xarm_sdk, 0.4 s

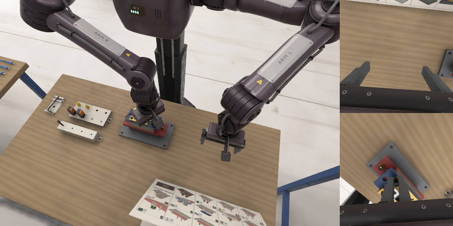R 402 88 151, 0 0 -100, 81 -58 0, 9. L 423 361 172, 0 0 -100, 1 -100 0, 110. Base. Camera 709 287 857, -46 -18 -87, -31 95 -3
right.set_servo_cartesian([402.5, 88.4, 151.0, -180.0, 0.2, 54.3])
right.set_gripper_position(68)
left.set_servo_cartesian([422.9, 361.3, 172.1, 180.0, 0.1, 0.3])
left.set_gripper_position(850)
base.move(0.0, 0.0, 0.0)

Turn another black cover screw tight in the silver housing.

right.set_servo_cartesian([404.9, 86.6, 150.2, -180.0, -0.1, 31.4])
right.set_gripper_position(0)
left.set_servo_cartesian([423.2, 361.7, 172.0, 180.0, 0.1, 0.3])
base.move(0.1, -0.1, 0.0)
